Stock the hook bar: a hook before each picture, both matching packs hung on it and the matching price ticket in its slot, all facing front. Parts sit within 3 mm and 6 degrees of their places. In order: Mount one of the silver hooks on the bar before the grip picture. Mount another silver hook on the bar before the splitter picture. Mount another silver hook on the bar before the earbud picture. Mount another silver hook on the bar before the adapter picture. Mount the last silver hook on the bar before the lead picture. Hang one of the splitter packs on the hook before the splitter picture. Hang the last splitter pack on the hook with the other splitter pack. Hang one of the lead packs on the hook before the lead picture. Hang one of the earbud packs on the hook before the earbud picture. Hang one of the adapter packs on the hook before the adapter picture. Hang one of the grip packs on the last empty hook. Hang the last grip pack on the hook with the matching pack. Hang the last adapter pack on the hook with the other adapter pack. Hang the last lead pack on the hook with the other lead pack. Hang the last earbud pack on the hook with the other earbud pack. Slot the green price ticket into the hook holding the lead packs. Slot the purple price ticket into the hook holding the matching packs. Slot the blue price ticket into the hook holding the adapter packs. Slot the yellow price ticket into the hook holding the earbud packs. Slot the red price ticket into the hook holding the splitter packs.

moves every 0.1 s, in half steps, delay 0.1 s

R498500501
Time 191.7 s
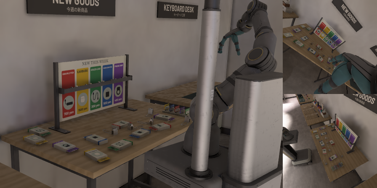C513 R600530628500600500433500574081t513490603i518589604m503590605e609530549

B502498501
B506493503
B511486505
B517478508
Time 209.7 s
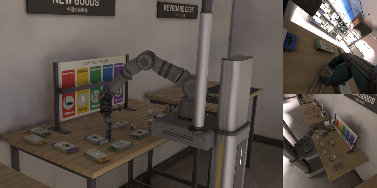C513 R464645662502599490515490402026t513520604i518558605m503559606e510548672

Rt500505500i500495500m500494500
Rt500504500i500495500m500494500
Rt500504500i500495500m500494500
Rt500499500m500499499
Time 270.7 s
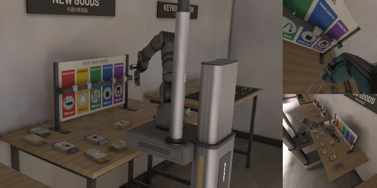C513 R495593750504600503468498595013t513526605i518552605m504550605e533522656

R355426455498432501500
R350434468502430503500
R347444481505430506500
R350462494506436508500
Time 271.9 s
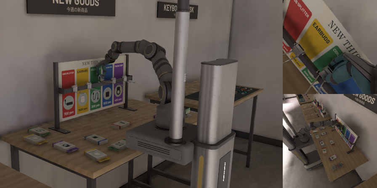C513 R443584743497600507415494552013t513526605i518552605m504550605e519538670

hold
hold
hold
hold
R501502502495500504500
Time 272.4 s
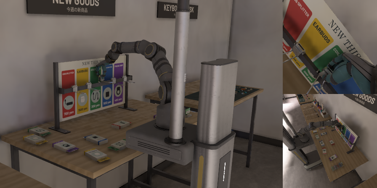C513 R443584744497600507415493552013t513525605i518551605m504550605e520538670

R500506503491500504500
R501510504491500504500
R500512503
R500518500
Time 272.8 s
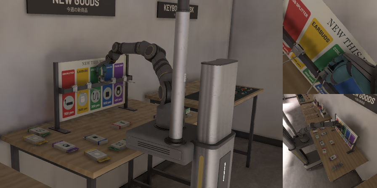C513 R443585744495600503415494552013t513525605i518551605m504550605e520540671

R500522500
R500524500
R500524500
R500522500
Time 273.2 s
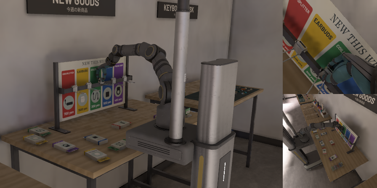C513 R443589744494600503415494552013t513525605i518551605m504550605e520541672

R500518500t501515495m500493497e508506507
R500514500
hold
hold
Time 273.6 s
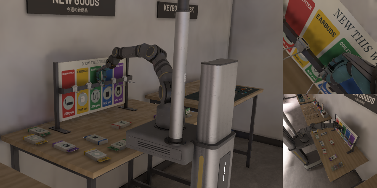C513 R443592744494600503415494552013t513526605i518551606m504550605e521542673

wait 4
R500502500t500507498i500497499m500496499
Rt501500500i500499500m500499500
Rt500499500i500501500m500501500
Rt500499500i500502500m500502500
Rt500498500i500502500m500502500
Rt500498500i500503500m500503500
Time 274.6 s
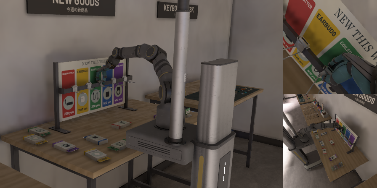C513 R443593744494600503415494552017t513524605i518553606m504552606e521542673

R500498500t500497500i500503500
Rt500499500m500503500
hold
Rt500501500
hold
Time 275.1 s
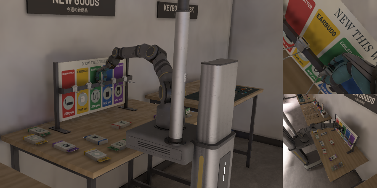C513 R443592744494600503415494552022t513522605i518557606m504556606e521542673

Rm499500500
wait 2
R502482499
R503464498
R516436491
R535422483t499499500i500501500m500502500
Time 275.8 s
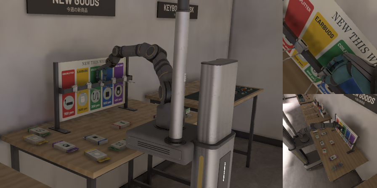C513 R443589744494600503415494552022t513522605i518557606m503556606e521541672

R570424467498500501500t499493500i500507500m500507500
R605442450494500502500t500487500i499512500m500513500
R630474433492502503500t500484500i499516500m500515500
R637504426490502503500t500482499i500517499m500517499
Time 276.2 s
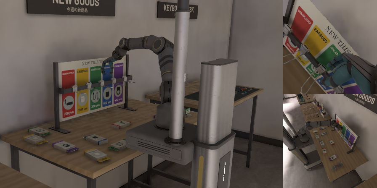C513 R452578739493600502415493552034t513516605i518563606m503563606e529531667

R629544422487502502500m500512499
R610578424484500502500
R581612431484500502500t500497500i500503500
R551634441483500501500
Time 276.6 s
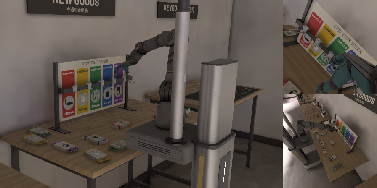C513 R476585725491599495416495554068t513499604i518580605m503580605e545520653

R519650455483502501500
R497656467486502501500
R483658478490500500500
R478652484
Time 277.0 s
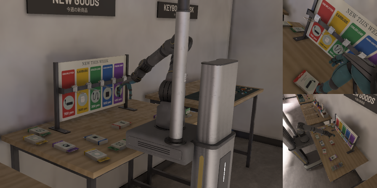C513 R479610717490599486416499555070t512498605i518581605m503580605e550524657

R478632491
R484610495
R490580497
R496558501
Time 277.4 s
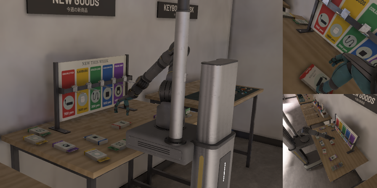C513 R476632715490598485416500554070t512498605i518581605m503580605e549535670

R498534501
hold
hold
hold
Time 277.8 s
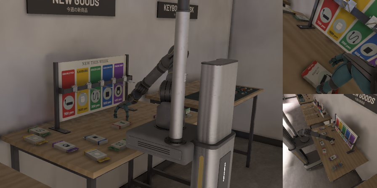C513 R476638715490598485416500554070t512498605i518581605m503580605e548539673

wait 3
R500508500
R500518500
R499534498
R499542498
R500540500
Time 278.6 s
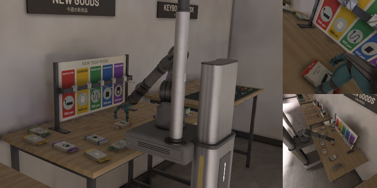C513 R476640715490598485416500554070t512498605i518581605m503580605e549541675

R500532500
R498520501
hold
hold
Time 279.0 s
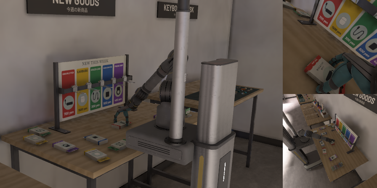C513 R476646715490598485416500554070t512498605i518581605m503580605e549545677

Rt500503500i500497500m500497500
Rt500505500i500494500m500494500
hold
Rt500504500i500494500m500495500
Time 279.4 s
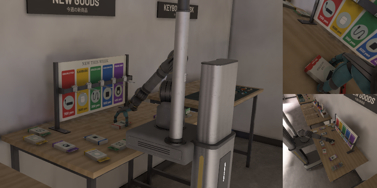C513 R476647715490598485416500554062t513502605i518577605m503576605e548546677

Rt500504500i500494500m500495500
Rt500504500i500494500m500495500
Rt500500499i500499500m500500501
Rt500506500i500497500m500499500
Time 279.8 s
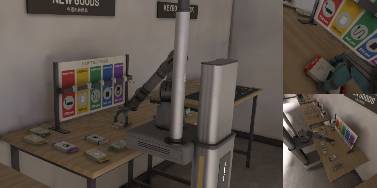C513 R476647715490598485416500554055t513504604i518572605m503572605e548546677

Rt500513500i500493500m500497500
Rt501517500i500490500m500495499
R500498500
R500488500t501516499i499489499m500493499
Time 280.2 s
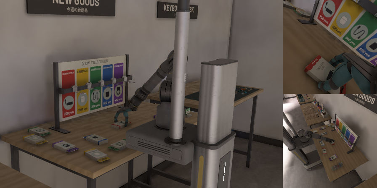C513 R476647715490598485416500554053t513506605i518571605m503572605e548546677

R500478500
R500460500
R500448500m501494499
R500446500
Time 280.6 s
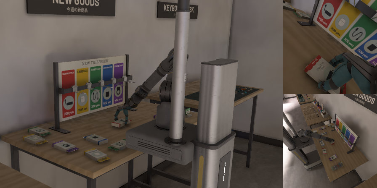C513 R476643715490598485416500554053t513506605i517571605m503571605e549544676

R500456500
R500472500
hold
hold
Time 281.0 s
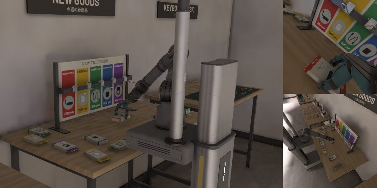C513 R476636715490598485416500554053t513506605i517571605m504571605e549538672

hold
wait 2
R494482492
R487470482504498499500
R476470465518490494500
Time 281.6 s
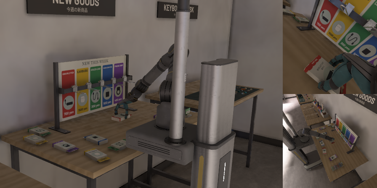C513 R476634715490598485416500554053t513506605i517571605m504571605e549538672

R467486450534480489500
R459500443548470484500
R458506441556462485500
R459504446559458485500
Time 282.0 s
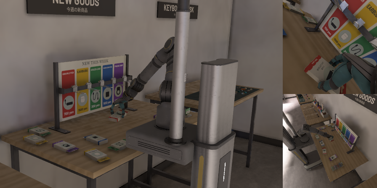C513 R471632708496600500411497546053t513506605i517571605m504571605e543531667

R459502446560456490500
R456496446560454492500
R456494446559454495500
R456486448557452499500
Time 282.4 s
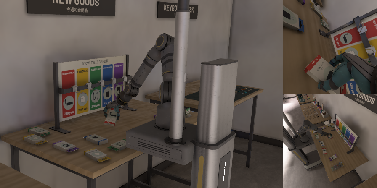C513 R463632699498592538402491516053t513506605i517571605m504571605e533526662

R454482450557450502500
R454476452555448506500
R453472455554448509500
R455468461551448511500
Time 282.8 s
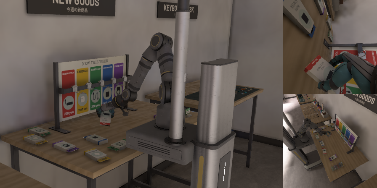C513 R456629692485577562401490488053t513506605i517571605m504571605e526525659

R456466466550446512500
R457462470548444516500
R458460474546444518500
R458460481544444522500
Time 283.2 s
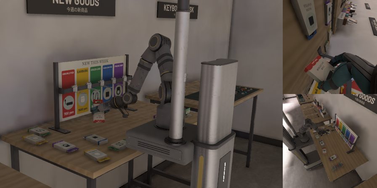C513 R446622686455552573413493451053t513506605i517571605m504571605e525526660

R460460487541444521500
R462464493536448521500
R462466499529456518500
R462474506520468513500i500490500m499495500
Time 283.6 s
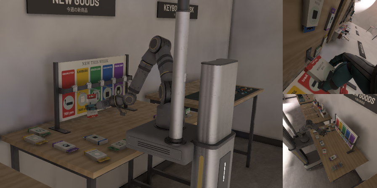C513 R439614683428528564433498426053t513506605i517570605m504571605e525529664

R464480509512478509500
R476490508506488505500
R488494507
R497498502
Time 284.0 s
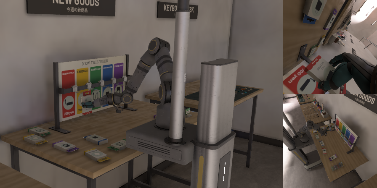C513 R433611684419520556443501418053t513506605i518571606m503571606e524532666

hold
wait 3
R498502501501500502500
hold
R495502504
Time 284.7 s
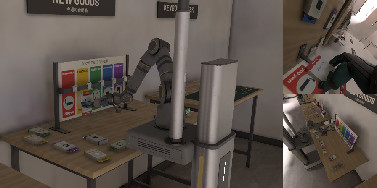C513 R433611684419519556443501418053t513506605i518571606m503571606e524532666

R495500504
R492500506
R490500507
R487500510e500510507
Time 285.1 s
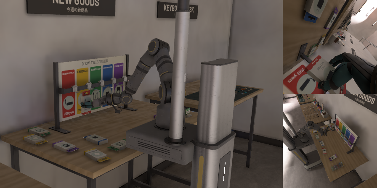C513 R432611685419518556443501418053t513506605i518571606m503571606e524533667

R486500511
R482502513
R479502516
R472502519
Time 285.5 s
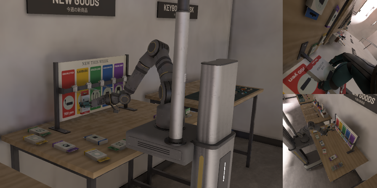C513 R429611687419518556443501418053t513506605i518571606m503571606e523534668

R469502521
R465500524500502500500
R468500524t499516499i500489499m501494499
R473500521
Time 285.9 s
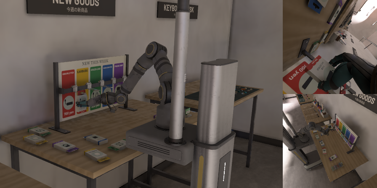C513 R424612691419518556443501418053t513506605i518571606m503571606e521537669

R479500516
R487500510
hold
R500500503
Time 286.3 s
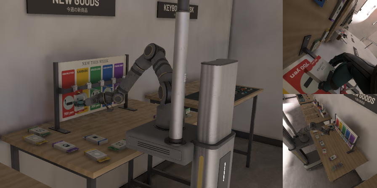C513 R420612693420518557443501418053t512506605i518570606m503571605e519539670

Rt502516499i500490499
hold
hold
R500500500
hold
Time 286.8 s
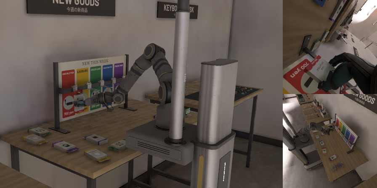C513 R421612693420518557443501418053t513506605i518570606m503571605e519539670

hold
Rt500508500i500495500m500497500
Rt499500500i500499500m500499500
Rt500499500i500501500m500501500
Rt500499500i500502500m500502500
Rt500499500i500502500m500503500
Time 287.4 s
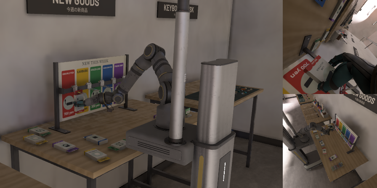C513 R420612693420518557443501418056t512503605i519571606m503572606e519539670

Rt500498500i500503500m500503500
Rt500495500i500506500m500506500
Rt500497500i499505500
hold
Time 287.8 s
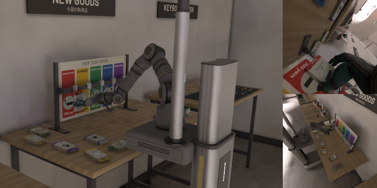C513 R420612693420518557443501418062t512501605i519576606m503576606e519539670

hold
Ri500501500
hold
hold
R514500489
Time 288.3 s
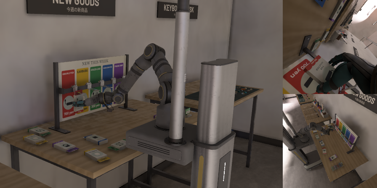C513 R420612693420518557443501418067t512499605i518579606m503579606e519539670

R533500480
R558502471505502494500
R577504472511508484500t500499500i500501500m500501500
R581512491521514469500
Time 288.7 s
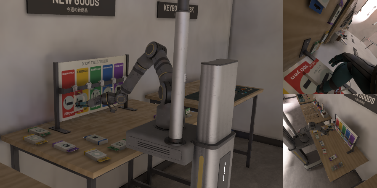C513 R427612690420519557442503419067t512499605i518579606m503579606e521537669

R577520515530520454500i500501500
R569526538535520443500
R565526549534520439500
R568524556530516434500
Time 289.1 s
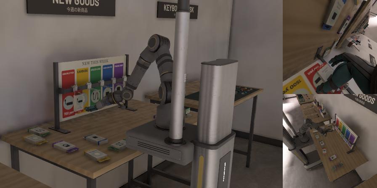C513 R438615691431526567438527426069t512498605i518580606m503580606e523527660

R576524557526514432500
R587522562522510430500
R596522560518506431500e534490499
R595518556512504436500e569506535
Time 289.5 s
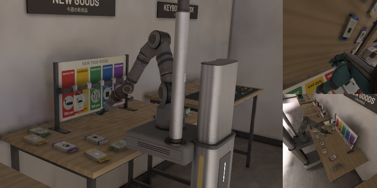C513 R452620701449538578450561438069t512498605i518580606m503580606e524522653

R592512551508502444500e592522555
R602508551502498443500e600532559
R616508550497494437500e588534546
R631510546489490433500
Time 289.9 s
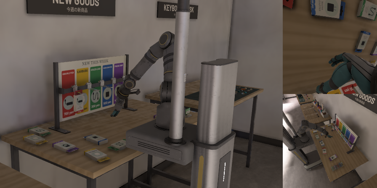C513 R471624711467550580478579442069t512498605i518580606m503580606e537524659

R640512542482488431500
R643512532474484432500
R642510525466480435500
R635510515460478440500
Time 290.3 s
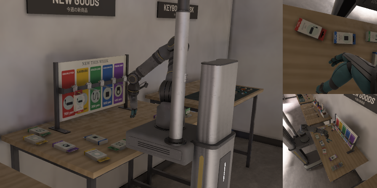C513 R495626717484568572514574434069t512498605i518580606m503580606e547529664

R629508508453476445500
R618508496450476450500
R607506489446474456500
R594506481444474462500
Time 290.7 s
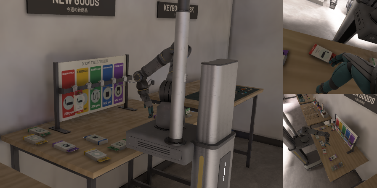C513 R517628717499587550543545422069t512498605i518580606m503580606e551533668

R581510478443474468500
R563524477448478474500e501548534
R550538480457482480500
R533546487472488489500
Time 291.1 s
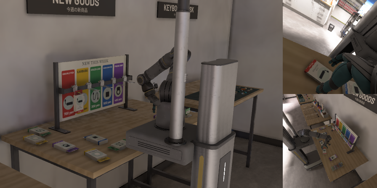C513 R530631713510597521560511421069t512498605i518580606m503580606e551540673

R518544494485494494500
R506532498
hold
hold
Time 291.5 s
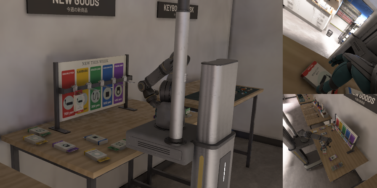C513 R534638711513598511563500423069t512498605i518580606m503580606e551546677

hold
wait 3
R500508500
R499518498
R499534498
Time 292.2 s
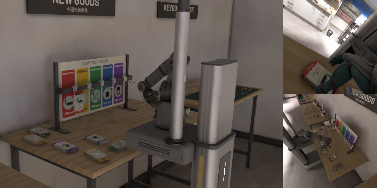C513 R534638711513598512563501423069t512498605i518580606m503580606e551547677

R497542500
R497542500498500501500
R500534500
R500520500
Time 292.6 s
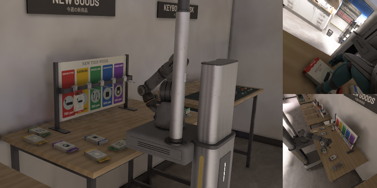C513 R533644711513598511563500423069t512498605i518580606m503580606e550551679

hold
hold
Rt500502500i500499500m500498500
Rt500504500i500496500m500496500
Rt500504500m500496500
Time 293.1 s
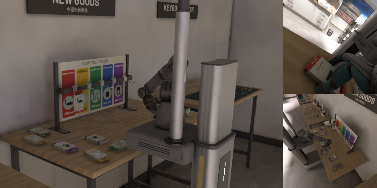C513 R534647711513599511563500423069t512499605i518580606m503580606e550552680

Rt500504500i500496500m500495500
Rt500504500i500496500m500495500
Rt500504500m500495500
Rt500504500i500496500m500495500
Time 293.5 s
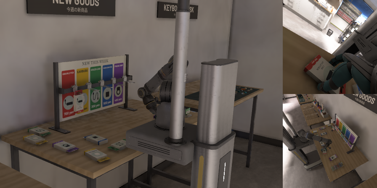C513 R534647711513599511563500423058t512504605i518575606m503574606e550552680

Rt500499500i500496500m500500499
Ri500496500
Rt500504500i500499500m500498500
Rt501512500i500497500m500496500
